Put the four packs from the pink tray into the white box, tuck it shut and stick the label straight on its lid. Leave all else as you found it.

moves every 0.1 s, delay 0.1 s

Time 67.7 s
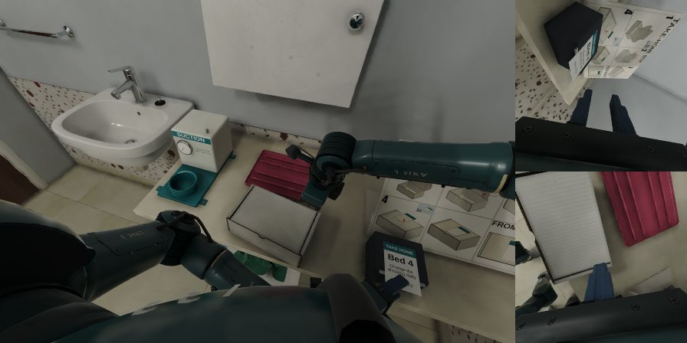C546 R535618336500597526552478583000e593543282 L569621286587523544510405529030e459600301 E519546

L505517504500501500500
L510535508
L512544509499501500500
L513541509499501500500e511505490
L515529509
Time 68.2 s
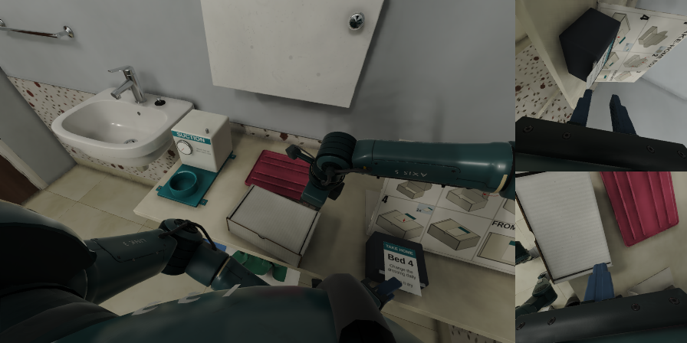C546 R535618336500597526552478583000e593543282 L573635290587523543510405529030e460602298 E519546

L517516510500501501500
L518506510
L517502509
L510501505500500500500
hold
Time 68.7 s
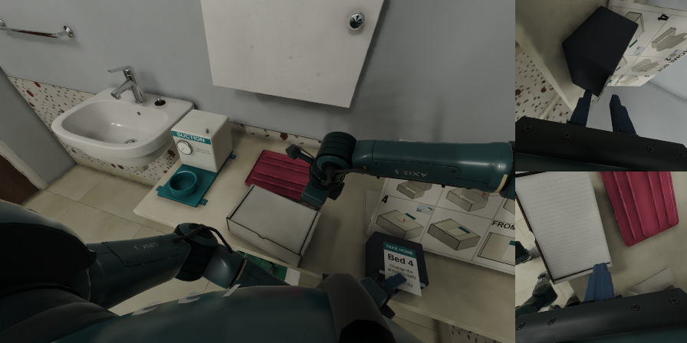C546 R535618336500597526552478583000e593543282 L582641294588523543511405529030e468602295 E519546

L500500501
L500500500500500500470
hold
hold
hold
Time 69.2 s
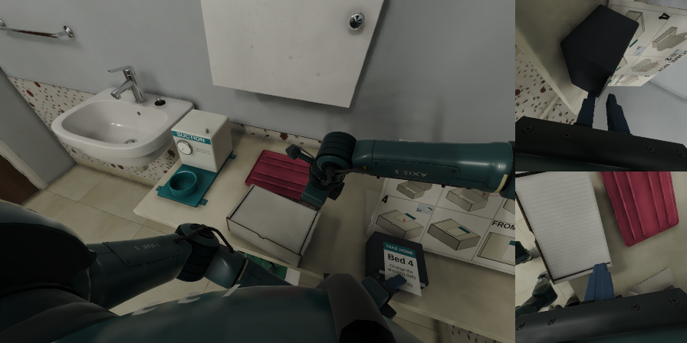C546 R535618336500597526552478583000e593543282 L582641295588523542511405529014e468602295 E519546

hold
hold
L499505499
L497501496
L493494492
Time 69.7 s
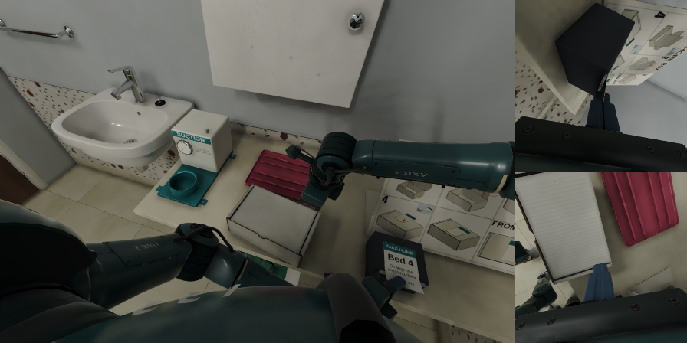C546 R535618336500597526552478583000e593543282 L582640295588521543510404528000e468602295 E519546

L485483488
L479473489e482496513
L478469492e482493515
L478469493e483494513
L485479495e489496507
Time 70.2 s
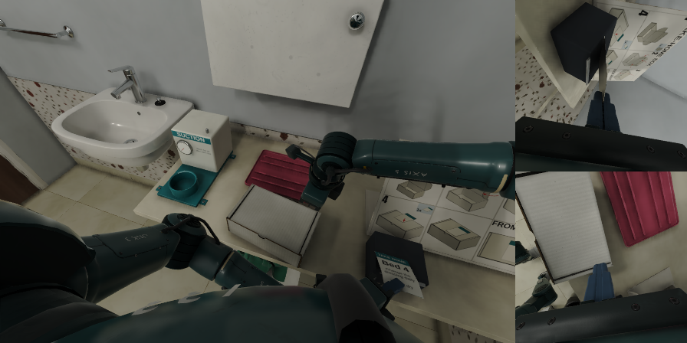C546 R535618336500597526552478583000e593543281 L573628290588523542511405529000e461600299 E519546

hold
hold
hold
L477490506500500499500
L453481512
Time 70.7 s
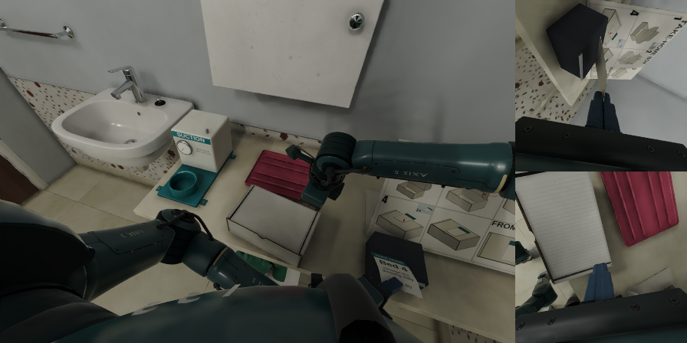C546 R535618336500597526552478583000e593543282 L571625289588523542511405529000e459599301 E519546

L437481514501500499500e440484519
L433486512501501499500e435479515
L431494512500502500500e429476507
L431501514499502501500e426471499
L432505520499503501500e427463494
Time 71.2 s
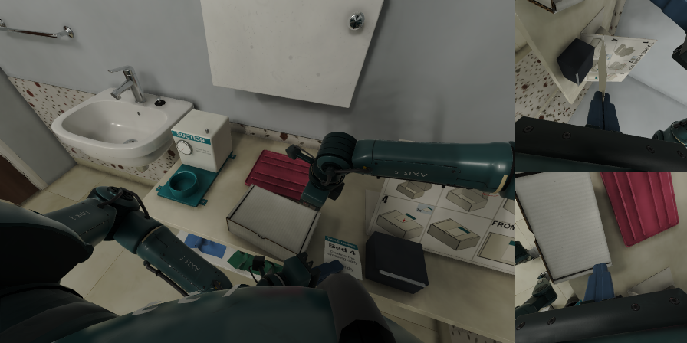C546 R535618336500597526552478583000e593543282 L537618296588523541511405529000e428591309 E519546

L436505528500504501500e430456489
L441504537500504501500e438454485
L448501544500503501500e450456483
L465502549501504500500e472468490
L483506551501505500500
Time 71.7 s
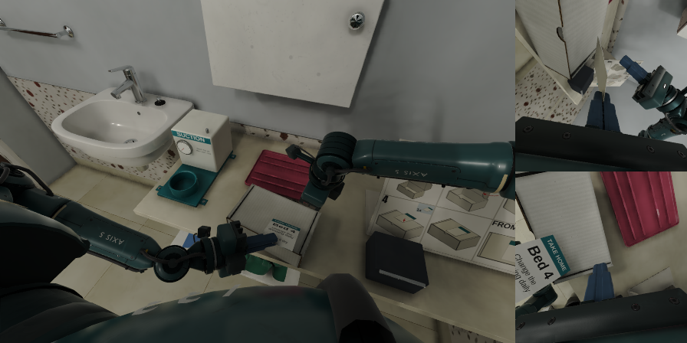C546 R535618336500597526552478583000e593543282 L506618314590524536514405528000e395569303 E519546

L503513541500506500500
L514517528499506500500
L512512514
L504504505499501500500
hold
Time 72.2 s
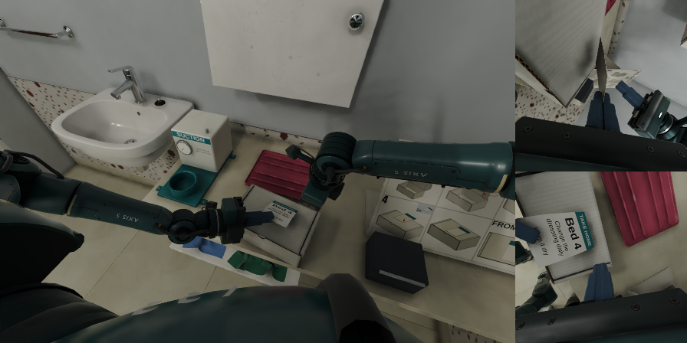C546 R535618336500597526552478583000e593543281 L508624329594523527515405526000e397567307 E519546

hold
L502509502
L504517504500501500500
L503519503
R498502502 L501516501
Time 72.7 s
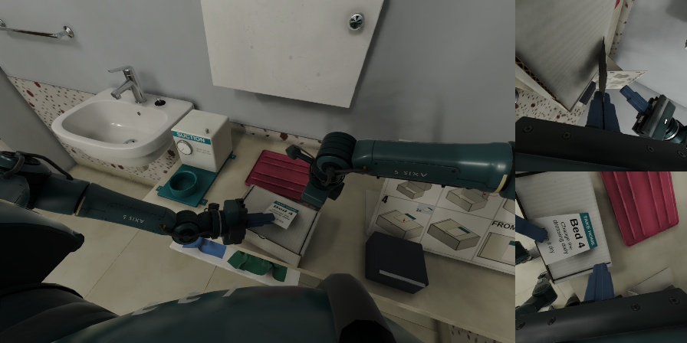C546 R535618336500597526552478583000e593543282 L509628330594523526516405527000e400568308 E519546

R485512510500499500500 L500515498
R471523518 L500513498
R467530520500499500500 L499509500
R473531516
R485530509
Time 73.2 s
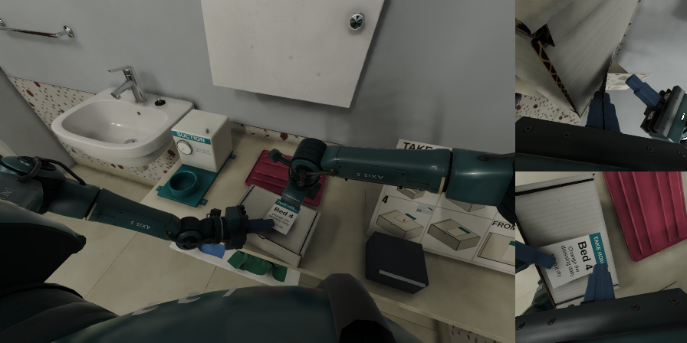C546 R525628343500597525551478583000e583549286 L509634330594523526516405527000e403571309 E519546

R494527503
R499520501
R500513500
R500506500
hold
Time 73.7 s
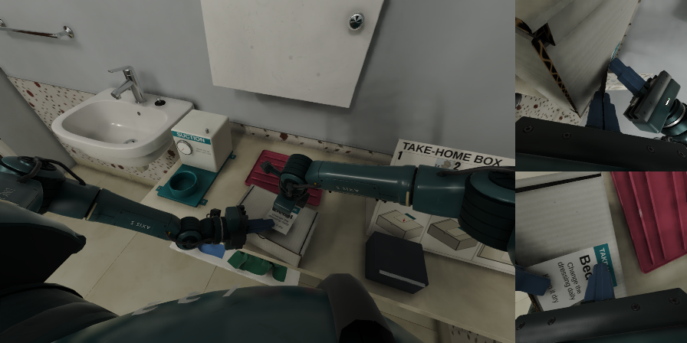C546 R522638345500597526551478583000e575557287 L509634330594523526516405527000e403572309 E519546

hold
L500499500500500500512
L500497500
hold
L498499499
L490500496
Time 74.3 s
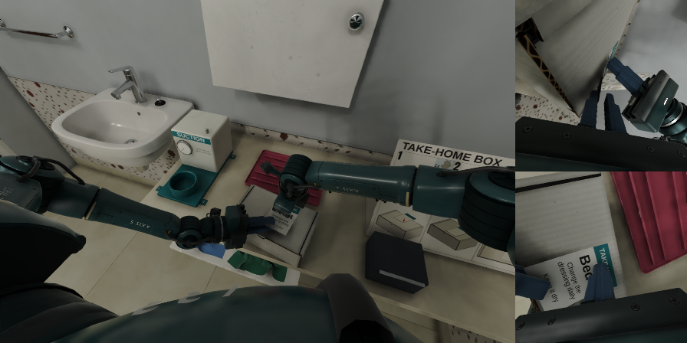C546 R522638345500597526551478583000e575557287 L509634330594523526516405527013e403571309 E519546

L482499494
L477499494
L475497496
L466490505
L456482515
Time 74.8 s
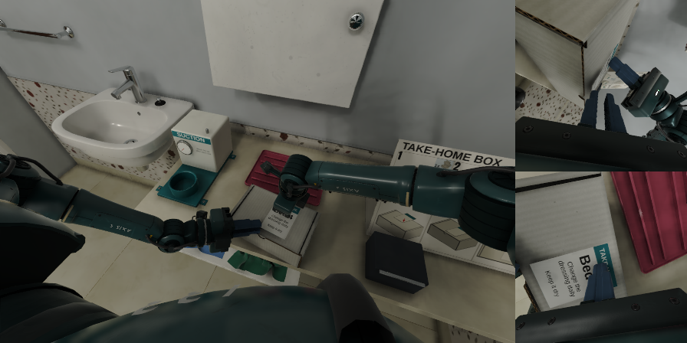C546 R522638345500597526551478583000e575557287 L499632328594523526516405527013e397567306 E519546

R500497500 L451478520
R499491497 L454479519500500500500
R492490485 L471487512
R485495474
R488505478
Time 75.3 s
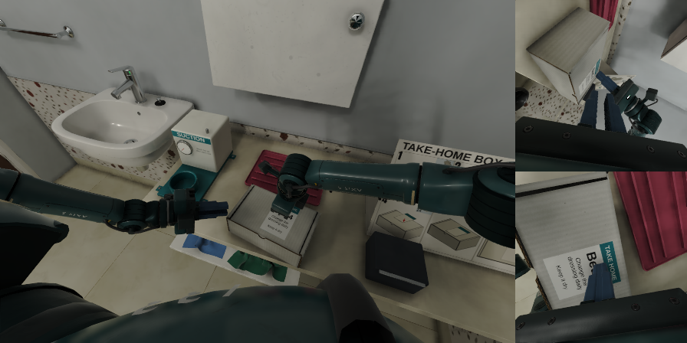C546 R519635341500597526551478583000e576556287 L479623335594523526516405526013e385553299 E519546

R495510490
R499511497 L500500500
R499507500
hold
R500501501
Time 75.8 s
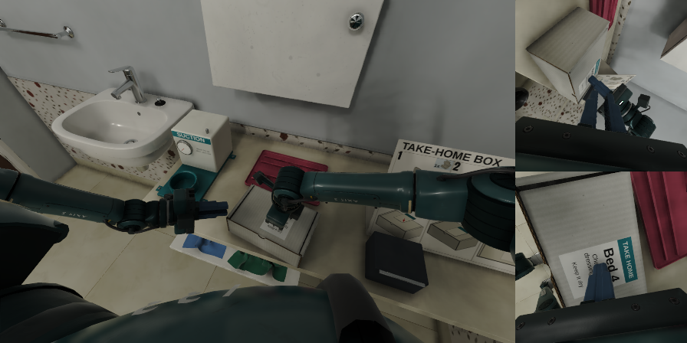C546 R517639337500597526551478583000e576557287 L479623335594522526515405526013e385553299 E519546

R500495501
R498490498
R491490485
R484496472
R487504477
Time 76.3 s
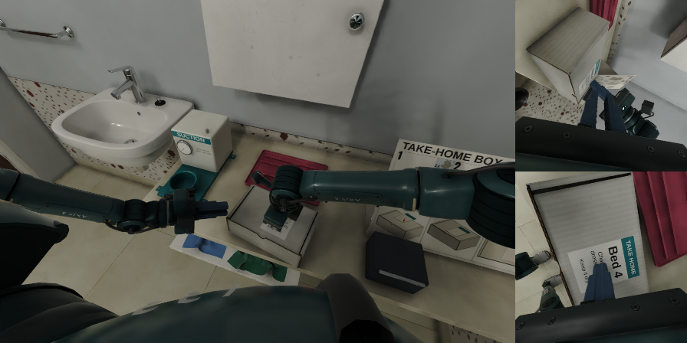C546 R514636333500597526551478583000e576556287 L479623335594522526516405526013e385553299 E519546

R494510490e495502501
R499511498
R499507500
hold
hold
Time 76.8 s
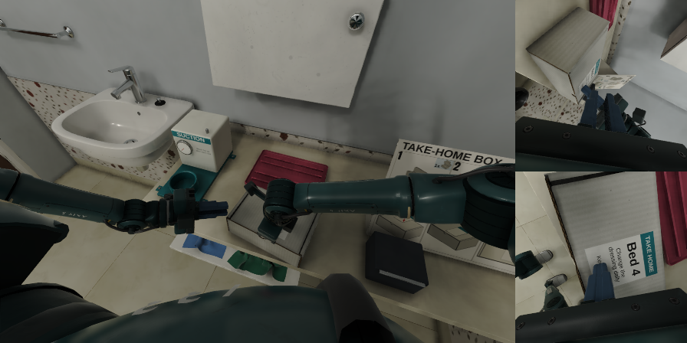C546 R512639329500597526551478583000e575557288 L479623335594522526516405526013e385553299 E519546

R500502499
hold
R500499499500500501540 L500500500500500500540
R503482498500500501540 L500500500500500500540
R509464496500500500540 L500500500500500500540
R522462491500499500540 L500500500500500500533
R536472484500500500539
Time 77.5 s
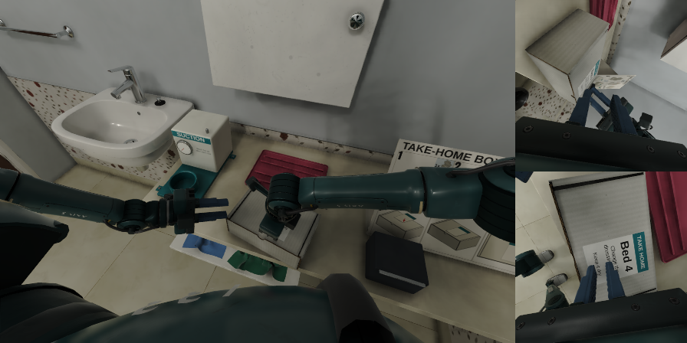C546 R514632328500597526551478583021e578552287 L479623335594522526515405526036e385553299 E519546

R544479480
R545481479499500500500
R545482479
R542483481
R527489488
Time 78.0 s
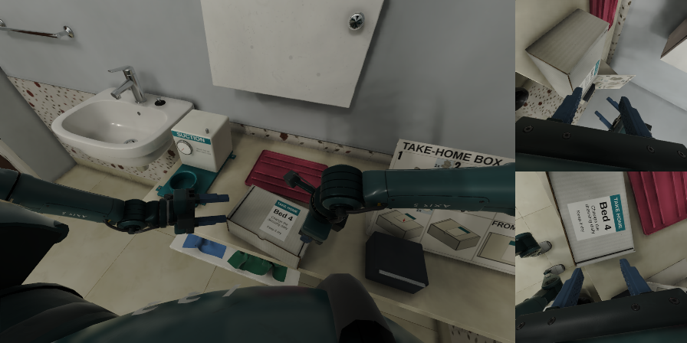C546 R534619317499597526551478583060e600543277 L479623335594522526515405526060e385553299 E519546

R510496495
hold
hold
L490490497
L479480495
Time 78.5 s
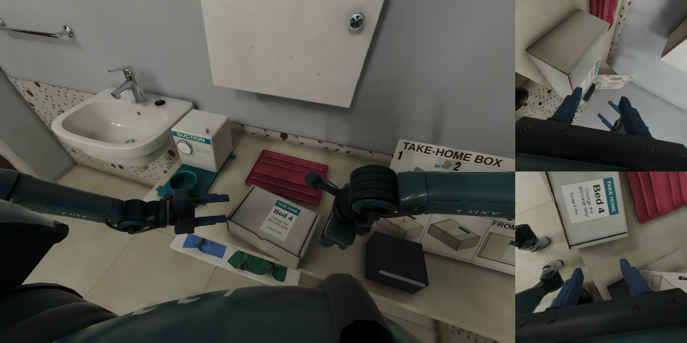C546 R541616314499597526551478584060e607540272 L479623335594522526515405526060e385553299 E519546

R500500500 L474476494500499500500
L477478494
L486486496
hold
L500499500
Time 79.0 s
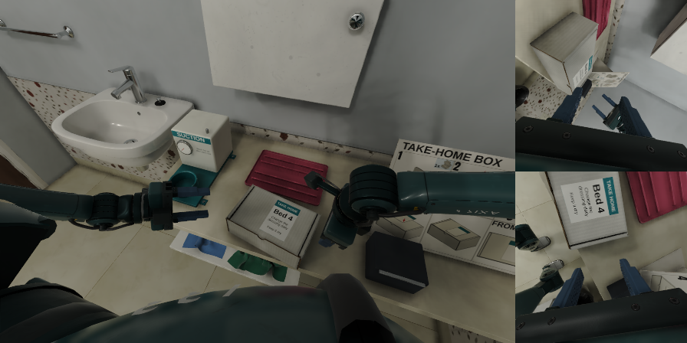C546 R541616314499597526551478583060e607540272 L468613333594523527516405526060e377546287 E519546

hold
hold
hold
hold
hold
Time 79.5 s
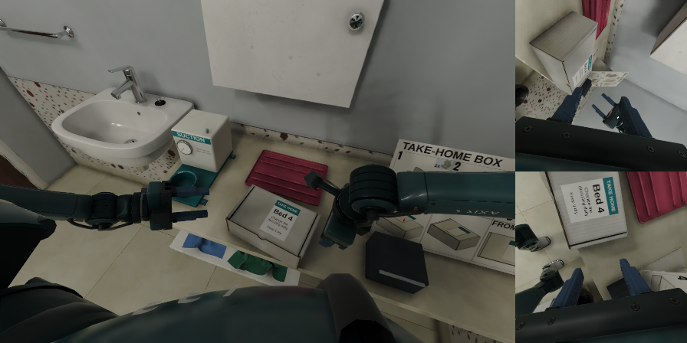C546 R541616314499597525551478583060e607540272 L468613332594522527515405526060e377546287 E519546

hold
hold
hold
hold
hold
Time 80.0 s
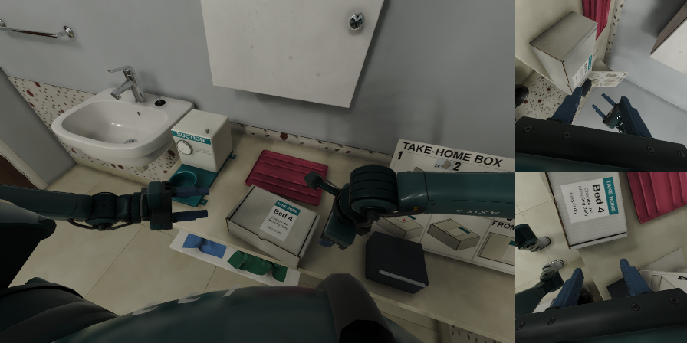C546 R541616314499597525551478583060e607540272 L468613332594522527515405526060e377546287 E519546

done
